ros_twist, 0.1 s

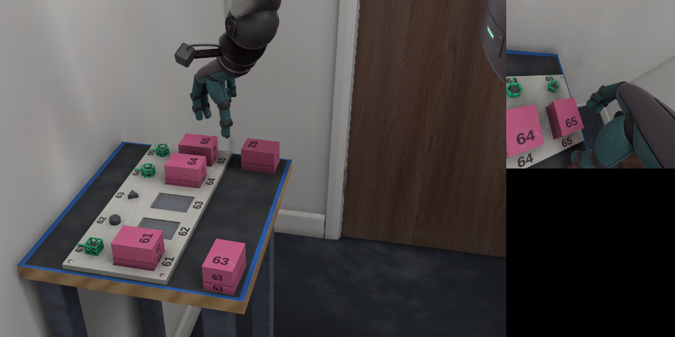R 559 -143 79, 0 1 -100, 71 -71 -1, 69, tips 15 5 124, 24 89 125, 6 89 125, -10 41 65, -22 39 58. Base. Camera 260 761 572, 21 -82 -53, -97 -24 -1

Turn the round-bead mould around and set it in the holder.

twist: {linear: {x: -0.025, y: 0.000, z: -0.001}, angular: {x: -0.01, y: 0.01, z: -0.51}}
gripper: {position: 0.069}
thumb: {thumb_x: 0.000, thumb_y: 0.000, thumb_z: 0.000}
index: {index_x: 0.000, index_y: 0.000, index_z: 0.000}
middle: {middle_x: 0.000, middle_y: 0.000, middle_z: 0.000}
ring: {ring_x: 0.000, ring_y: -0.010, ring_z: 0.001}
little: {little_x: 0.000, little_y: 0.000, little_z: 0.000}
cmd_vel: {linear: {x: 0.000, y: 0.000}, angular: {z: 0.00}}
